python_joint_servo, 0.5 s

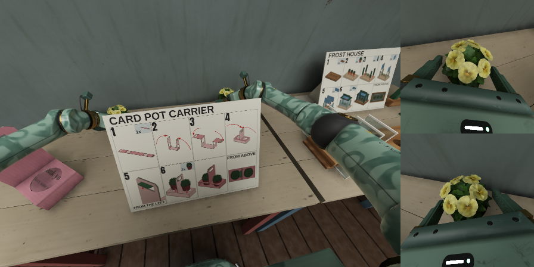R joints 79 32 -70 47 -96 34 -35, 788 -278 869, 74 35 -57, 42 -91 0, 110. L joints 81 43 -82 70 -102 28 -15, 735 242 870, 71 -42 -57, -51 -86 0, 110. Torso joints 257. Base. Head -11 47. Camera 179 -16 1291, 67 -14 -73, -20 -98 0
right.servo_j([1.372, 0.566, -1.228, 0.820, -1.677, 0.597, -0.604])
right.gripper.move(0.110)
left.servo_j([1.406, 0.745, -1.434, 1.217, -1.788, 0.486, -0.267])
left.gripper.move(0.110)
torso.move(0.257)
base.move(0.000, 0.000, 0.000)
head.move(-0.200, 0.819)

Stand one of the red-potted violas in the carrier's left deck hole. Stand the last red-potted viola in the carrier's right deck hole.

right.servo_j([1.373, 0.563, -1.228, 0.815, -1.675, 0.599, -0.609])
right.gripper.move(0.107)
left.servo_j([1.408, 0.742, -1.435, 1.214, -1.789, 0.488, -0.265])
left.gripper.move(0.103)
